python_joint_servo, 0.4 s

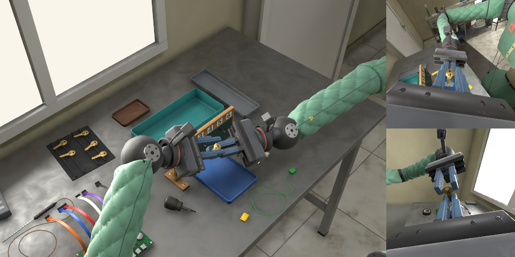R joints 94 19 -91 121 -36 -15 -74, 525 325 257, -1 99 13, 93 -3 37, 7. L joints 121 92 -100 130 151 -58 100, 512 322 289, 12 -91 -39, -89 8 -45, 21. Torso joints 489. Base. Camera -135 668 1093, 64 -28 -71, -41 -91 -1
right.servo_j([1.632, 0.325, -1.595, 2.118, -0.636, -0.263, -1.292])
right.gripper.move(0.007)
left.servo_j([2.116, 1.602, -1.746, 2.262, 2.628, -1.005, 1.745])
left.gripper.move(0.021)
torso.move(0.489)
base.move(0.000, 0.000, 0.000)

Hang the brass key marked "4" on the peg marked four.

right.servo_j([1.631, 0.329, -1.594, 2.122, -0.638, -0.261, -1.294])
right.gripper.move(0.000)
left.servo_j([2.117, 1.604, -1.744, 2.260, 2.629, -1.009, 1.746])
left.gripper.move(0.040)
